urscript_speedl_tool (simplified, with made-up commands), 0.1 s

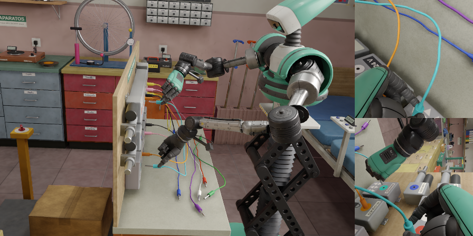R -32 463 1376, -65 75 -11, 17 0 -99, 3, tips 15 35 124, 16 60 125, 7 45 64, -10 43 57, -22 42 52. L -25 662 1190, -65 64 -41, 5 -50 -86, 3, tips 15 -34 124, 16 -60 126, 6 -44 64, -10 -42 57, -22 -41 52. Base. Camera 1590, 2 36 93, 100 -6 0

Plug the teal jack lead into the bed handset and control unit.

right: speedl(in_tool([0.000, 0.000, 0.000, 0.00, 0.00, 0.00]), a=5)
right: rq_move(255)
right: set_thumb([0.000, 0.000, 0.000])
right: set_index([0.000, 0.000, 0.000])
right: set_middle([0.000, 0.000, 0.000])
right: set_ring([0.000, 0.000, 0.000])
right: set_little([0.000, 0.000, 0.000])
left: speedl(in_tool([0.000, 0.000, 0.000, 0.00, 0.00, 0.00]), a=5)
left: rq_move(255)
left: set_thumb([0.000, 0.000, 0.000])
left: set_index([0.000, 0.000, 0.000])
left: set_middle([0.000, 0.000, 0.000])
left: set_ring([0.000, 0.000, 0.000])
left: set_little([0.000, 0.000, 0.000])
set_base([0.000, 0.000, 0.00])
